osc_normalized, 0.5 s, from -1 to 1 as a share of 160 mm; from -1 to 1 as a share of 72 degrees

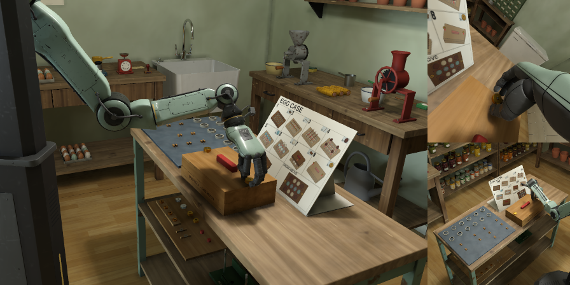R 154 -630 106, 0 0 -100, -80 -60 0, 33, tips 19 30 149, 31 82 150, 8 82 150, -13 49 78. Base. Camera -1001 -586 674, 93 6 -37, 8 -100 4

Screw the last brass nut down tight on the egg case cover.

[0.002, -0.008, -0.003, 0.000, 0.000, 0.000, 0.43, 0.000, 0.000, 0.000, 0.000, 0.000, 0.000, 0.000, 0.000, 0.000, 0.000, 0.000, 0.000, 0.000, 0.000, 0.000]
